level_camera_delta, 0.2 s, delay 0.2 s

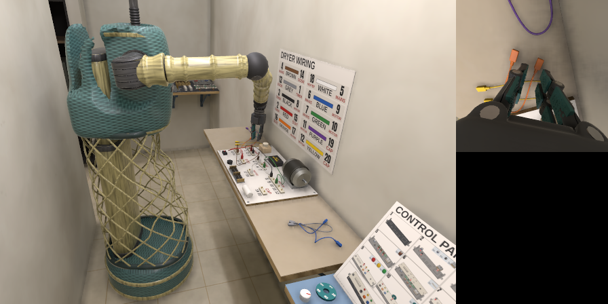R 201 704 1640, -4 99 -10, 91 -1 -42, 26. Base. Camera 1589, 2 45 90, 100 -3 0

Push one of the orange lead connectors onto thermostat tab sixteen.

R501516500500498500500 B500500500
